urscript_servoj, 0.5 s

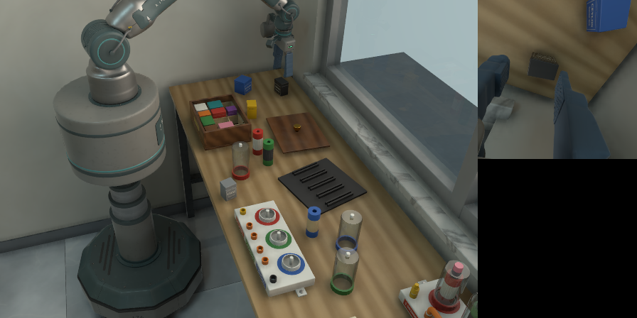R joints -24 56 75 12 50 -8, 630 306 118, -7 14 -99, -39 91 16, 65. Torso joints 217. Base. Camera 323 -1393 1000, 7 78 -62, 100 -10 -1
servoj([-0.4111, 0.9721, 1.3021, 0.2083, 0.8801, -0.1328])
rq_move(70)
set_torso([0.217])
set_base([0.000, 0.000, 0.0000])

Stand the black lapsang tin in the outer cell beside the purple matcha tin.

servoj([-0.4108, 0.9720, 1.3024, 0.2097, 0.8801, -0.1340])
set_base([-0.006, 0.025, 0.0007])
